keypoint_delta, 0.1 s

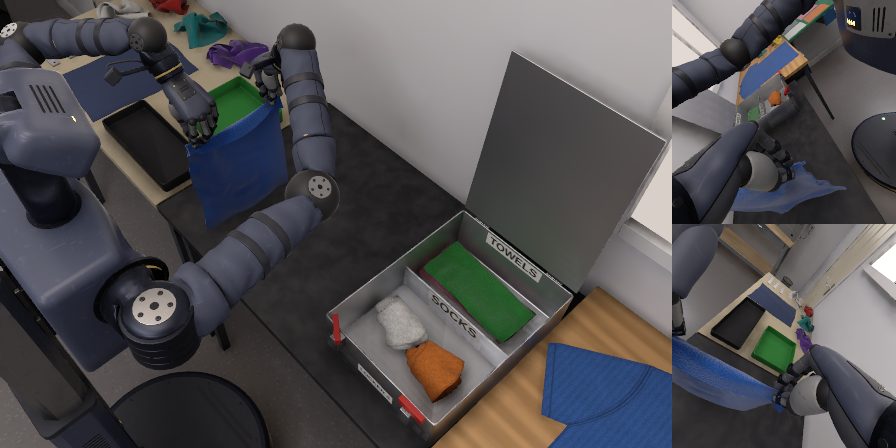R -158 926 1068, 0 100 0, -60 0 80, 0, tips 15 38 125, 21 52 126, 5 54 126, -12 47 122, -28 49 109. L -305 926 938, 0 100 -1, -73 0 69, 0, tips 14 -37 126, 21 -52 126, 3 -49 125, -13 -47 121, -28 -49 109. Base. Camera 2062, -1 79 61, 100 1 0

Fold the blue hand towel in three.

R497498497497499505503499498t503535483i498481491m500489495r500500500l500500500 L497499497501499501501499501t504464483i498520491m501508496r500500501l500500500 B500500500
